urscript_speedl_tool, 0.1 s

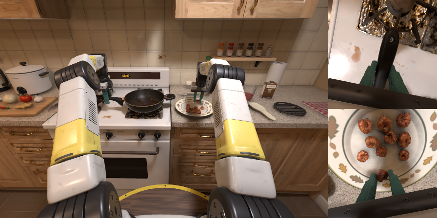R 235 467 918, 4 94 35, -99 -1 11, 29. L -360 432 847, -5 99 16, -4 -16 99, 29. Camera 516, 0 51 86, 100 0 0

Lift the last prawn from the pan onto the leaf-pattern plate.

speedl(in_tool([0.030, 0.013, 0.085, 0.09, 0.02, -0.03]), a=5) # right
rq_move(196) # right
speedl(in_tool([0.000, 0.000, 0.000, 0.00, 0.00, 0.00]), a=5) # left
rq_move(197) # left
